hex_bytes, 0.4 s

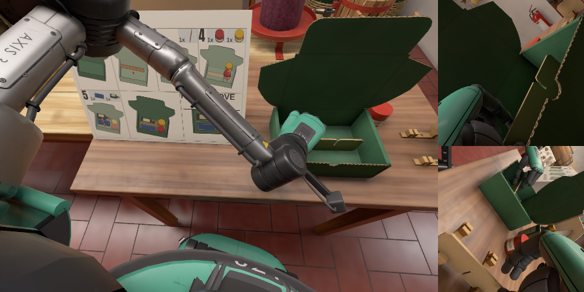R 546 387 285, -12 93 34, -99 -13 1, 17, tips 15 31 125, 23 63 125, 6 63 126, -10 40 66, -22 39 60. L 180 418 259, 13 91 40, -66 38 -65, 9, tips 15 -30 125, 16 -64 126, 7 -44 75, -10 -40 66, -22 -39 60. Base. Head 17 51. Camera 463, -4 86 51, 100 4 0

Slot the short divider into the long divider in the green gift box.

8917EC92C800800800D3C800800800800800800800800800800800800800800800800800800800800800E70800800800800800800800800800800800800800800800800800800800800
